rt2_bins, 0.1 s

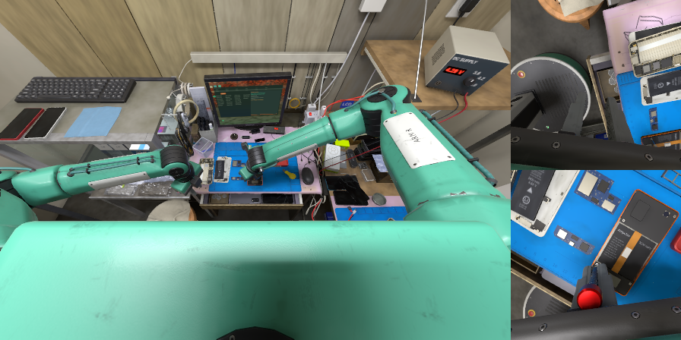R 491 29 64, 18 19 -97, 64 -77 -4, 6. L 394 238 134, 0 0 -100, 91 -42 0, 26. Base. Head 0 60. Camera 121 1 765, 50 0 -87, 0 -100 0

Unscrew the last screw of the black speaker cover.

0 128 128 128 128 128 128 255 128 128 128 128 128 128 195 128 128 128 128 128
